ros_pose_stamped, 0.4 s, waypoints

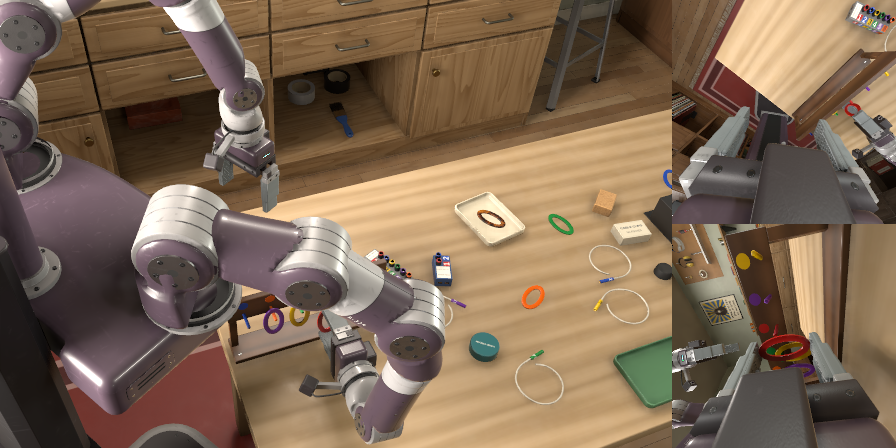R 321 -224 99, 50 86 -10, -6 -8 -100, 69. L 349 -12 276, 0 0 -100, 0 -100 0, 94. Base. Camera -306 -683 1173, 56 40 -72, 62 -78 4
right_pose: {position: {x: 0.3213, y: -0.2236, z: 0.0995}, orientation: {x: -0.714, y: 0.195, z: -0.170, w: 0.651}}
right_gripper: {position: 0.0694}
left_pose: {position: {x: 0.3485, y: -0.0121, z: 0.2760}, orientation: {x: -1.000, y: 0.000, z: -0.002, w: 0.001}}
left_gripper: {position: 0.0940}
base: {forward: 0.0000, left: 0.0000, turn_left: 0.000}

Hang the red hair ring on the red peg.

right_pose: {position: {x: 0.3359, y: -0.2215, z: 0.0982}, orientation: {x: -0.713, y: 0.198, z: -0.174, w: 0.650}}
right_gripper: {position: 0.0655}
left_pose: {position: {x: 0.3486, y: -0.0121, z: 0.2760}, orientation: {x: -1.000, y: 0.000, z: -0.001, w: 0.000}}
base: {forward: 0.0001, left: 0.0000, turn_left: 0.000}
